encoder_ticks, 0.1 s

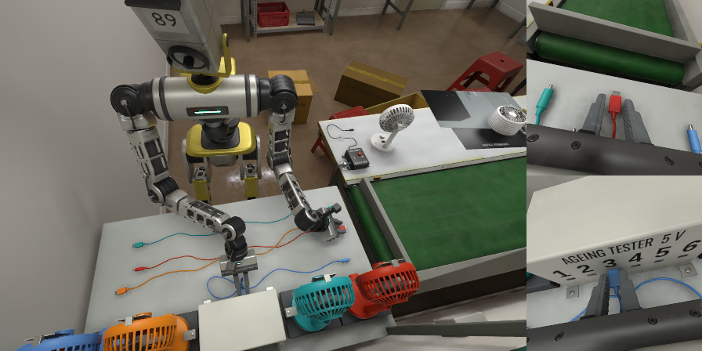R joints 33 -4 -56 77 -11 -69 -126, 536 66 54, 72 8 -69, 11 -99 0, 16. L joints 1 1 11 99 -50 -91 -102, 343 450 15, -5 78 -62, 100 7 1, 26. Torso joints 418. Base. Camera 653 98 885, -55 7 -83, 9 100 2
2427,2006,1405,2924,1925,1261,618,16,2057,2063,2174,3174,1480,1014,889,26,418,0,0,2048

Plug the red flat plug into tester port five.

2438,2002,1408,2897,1902,1282,633,0,2059,2063,2173,3168,1480,1014,890,27,418,0,0,2048
